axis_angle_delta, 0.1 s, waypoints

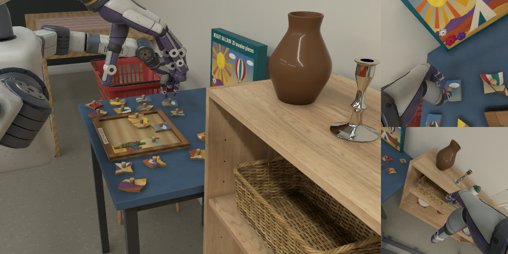R 278 -333 419, 0 0 -100, 100 0 0, 96, tips 15 -12 123, 21 106 124, 4 106 125, -13 107 122, -28 104 102. L 621 535 48, -1 0 -100, -97 -26 1, 14, tips 15 -27 124, 15 -67 125, 6 -43 74, -10 -40 66, -22 -39 60. Camera 108 -967 624, 34 84 -42, 93 -37 0

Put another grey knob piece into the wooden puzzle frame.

right position: 0.0 0.0 0.0; rotation: 0.02 0.03 -1.00 0.3; thumb: 0.0 0.0 0.0; index: 0.0 0.0 0.0; ring: 0.0 0.0 0.0
left position: 0.0 0.0 -0.8; rotation: 0.93 -0.33 -0.19 0.2; gripper: 0.9; thumb: 0.0 -0.5 0.0; index: 0.0 0.4 0.0; middle: 0.0 0.0 -0.1; ring: 0.0 0.0 0.0; little: 0.0 0.1 -0.1
